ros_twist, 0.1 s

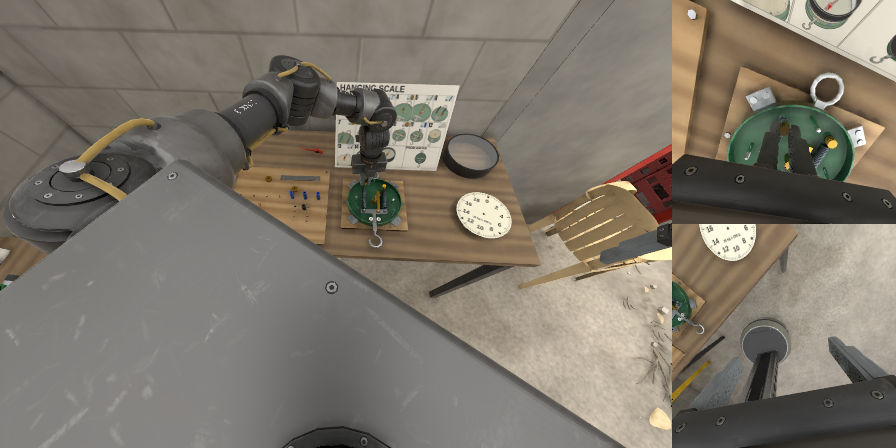R 422 -300 408, 0 0 -100, 0 -100 0, 110. L 592 239 54, 0 0 -100, 66 -75 0, 13. Base. Head 34 63. Camera 102 36 724, 37 25 -89, 56 -83 0

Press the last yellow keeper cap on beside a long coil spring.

right_twist: {linear: {x: 0.000, y: 0.000, z: 0.000}, angular: {x: 0.00, y: 0.00, z: 0.00}}
right_gripper: {position: 0.110}
left_twist: {linear: {x: 0.000, y: 0.000, z: 0.000}, angular: {x: 0.00, y: 0.00, z: 0.00}}
left_gripper: {position: 0.000}
cmd_vel: {linear: {x: 0.000, y: 0.000}, angular: {z: 0.00}}
head: {pan: 0.00, tilt: 0.00}
